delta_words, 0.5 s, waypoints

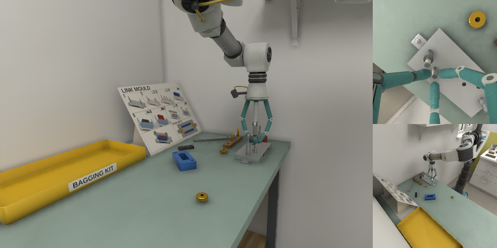R 236 241 767, 0 100 0, 33 0 94, 13, tips 0 -13 199, 11 6 199, -11 6 199. Base. Camera 309, -1 22 98, 100 4 0

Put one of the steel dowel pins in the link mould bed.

R right 1 up 3 tipaway 0 close 7t500504501i497498501m504498501 B500500500
